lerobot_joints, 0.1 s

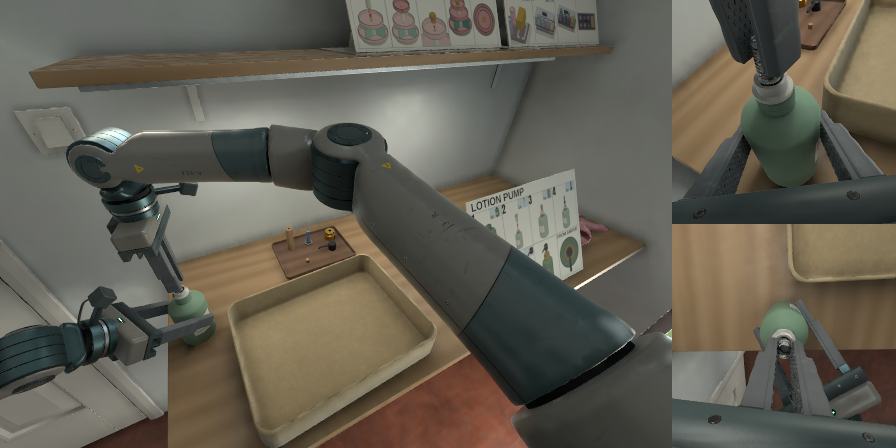R joints 100 -11 -91 69 -81 90 -13, 574 205 175, 1 0 -100, -100 -6 -1, 16. L joints 70 68 -92 128 -142 28 -141, 581 198 65, 58 -58 -57, -71 -71 0, 71. Torso joints 625. Head -14 36. Camera 139 -18 586, 78 -20 -59, -24 -97 0
{"right_j1.pos": 99.5, "right_j2.pos": -11.4, "right_j3.pos": -91.2, "right_j4.pos": 68.6, "right_j5.pos": -80.7, "right_j6.pos": 90.4, "right_j7.pos": -13.4, "right_grip.pos": 12, "left_j1.pos": 69.7, "left_j2.pos": 67.7, "left_j3.pos": -92.2, "left_j4.pos": 128.5, "left_j5.pos": -141.5, "left_j6.pos": 28.5, "left_j7.pos": -140.6, "left_grip.pos": 56, "t1.pos": 624.7, "pan.pos": -14.0, "tilt.pos": 35.9}

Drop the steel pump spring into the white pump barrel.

{"right_j1.pos": 98.6, "right_j2.pos": -11.4, "right_j3.pos": -91.8, "right_j4.pos": 68.8, "right_j5.pos": -81.2, "right_j6.pos": 89.8, "right_j7.pos": -13.3, "right_grip.pos": 24, "left_j1.pos": 69.8, "left_j2.pos": 67.7, "left_j3.pos": -92.2, "left_j4.pos": 128.5, "left_j5.pos": -141.4, "left_j6.pos": 28.6, "left_j7.pos": -140.6, "left_grip.pos": 47, "t1.pos": 624.4, "pan.pos": -13.8, "tilt.pos": 35.9}
